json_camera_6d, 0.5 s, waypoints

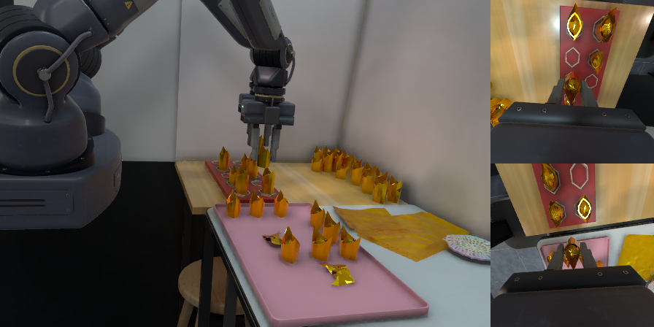R 42 -19 961, -7 97 24, 98 3 20, 31. L 34 -59 1127, -7 97 24, -97 -1 -24, 32. Base. Camera 322, 8 -97 -24
{"right": {"position": [0.042, -0.019, 0.961], "rotation": [-0.185, -0.247, 0.951, 0.980, 0.027, 0.197], "gripper": 0.031}, "left": {"position": [0.034, -0.059, 1.127], "rotation": [0.227, 0.253, -0.941, -0.971, -0.013, -0.237], "gripper": 0.032}, "base": [0.000, 0.000, 0.000]}

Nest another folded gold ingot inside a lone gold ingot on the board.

{"right": {"position": [-0.020, -0.050, 1.081], "rotation": [-0.243, -0.248, 0.938, 0.967, 0.016, 0.255], "gripper": 0.031}, "left": {"position": [0.010, -0.084, 1.233], "rotation": [0.240, 0.250, -0.938, -0.968, -0.011, -0.251], "gripper": 0.031}, "base": [0.000, 0.000, 0.000]}
